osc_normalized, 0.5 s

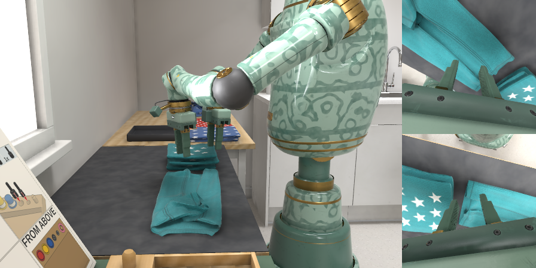R 317 -58 906, 5 1 -100, -42 91 -1, 41. L 419 50 911, -6 1 -100, 40 -92 -3, 40. Base. Camera 411 1138 1180, -4 -98 -20, -100 4 -1

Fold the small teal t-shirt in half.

[0.033, 0.066, -0.084, 0.024, -0.024, -0.407, 0.19, 0.140, -0.295, -0.110, -0.032, 0.022, -0.387, 0.18, 0.000, 0.000, 0.000]
